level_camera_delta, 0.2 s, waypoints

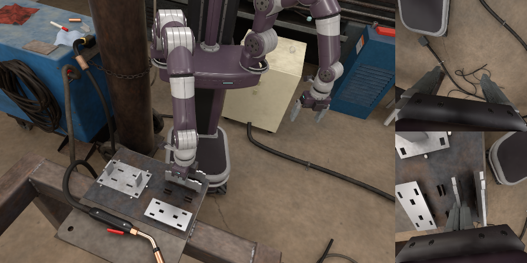R 11 806 493, 0 100 -1, 36 1 93, 6. L 495 705 745, 0 100 0, 100 0 2, 94. Base. Camera 1528, 6 74 67, 100 -8 0

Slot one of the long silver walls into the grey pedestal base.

R500480499500500500495 L500500500500500500500 B500500500
